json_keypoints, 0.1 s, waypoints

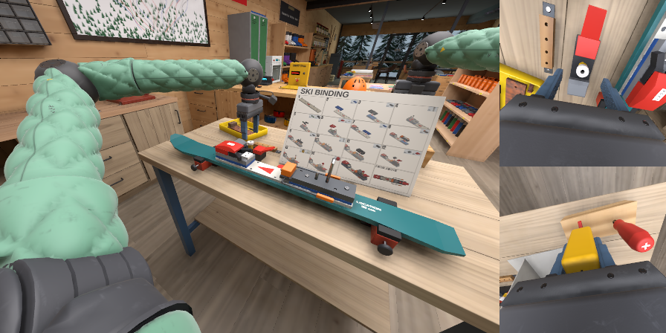R 976 -88 1030, 0 0 -100, 5 -100 0, 42. L 675 392 964, 0 0 -100, -100 0 0, 72. Base. Camera 138 51 1222, 70 45 -55, 54 -84 0
{"right": {"points": [975.8, -88.0, 1150.2, 974.4, -57.2, 1030.2, 977.7, -119.0, 1030.2]}, "left": {"points": [674.2, 392.6, 1084.3, 628.7, 392.6, 964.2, 720.6, 392.2, 964.5]}, "base": [0.0, 0.0, 0.000]}

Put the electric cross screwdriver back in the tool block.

{"right": {"points": [976.2, -88.3, 1150.2, 974.9, -62.0, 1030.2, 977.7, -114.0, 1030.1]}, "left": {"points": [674.6, 393.0, 1084.1, 628.9, 392.7, 964.0, 720.8, 392.0, 964.2]}, "base": [0.3, -0.5, 0.000]}
